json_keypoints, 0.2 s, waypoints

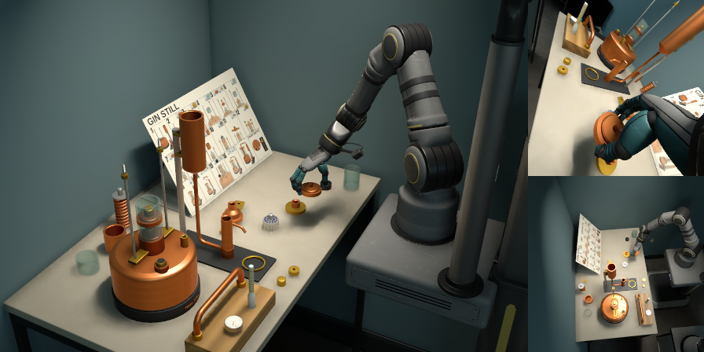R 394 -130 862, 0 0 -100, 72 70 0, 52, tips 13 7 104, 18 72 105, 3 72 105. Base. Camera -203 1271 1841, 40 -75 -53, -89 -46 0
{"arm": {"points": [393.4, -129.8, 982.3, 367.7, -155.5, 862.3, 419.5, -105.1, 862.2], "thumb": [13.1, 7.1, 104.4], "index": [17.9, 71.7, 105.3], "middle": [3.3, 72.2, 104.8]}, "base": [0.0, 0.0, 0.000]}

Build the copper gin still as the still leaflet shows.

{"arm": {"points": [409.6, -73.1, 1021.0, 390.0, -94.2, 901.0, 429.2, -51.6, 901.1], "thumb": [13.7, 17.9, 103.6], "index": [17.5, 64.4, 104.6], "middle": [3.3, 68.1, 104.3]}, "base": [-0.9, 0.8, 0.000]}
